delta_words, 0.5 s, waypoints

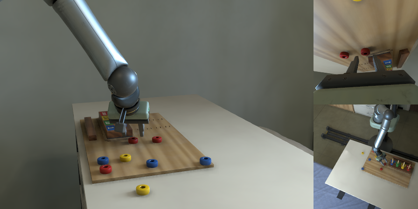R -78 327 982, 5 80 60, -100 0 8, 43. Base. Camera 371, 0 24 97, 100 2 0

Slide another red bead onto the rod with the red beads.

R left 1 down 16 away 1 tipaway 0 close 10 B500500500
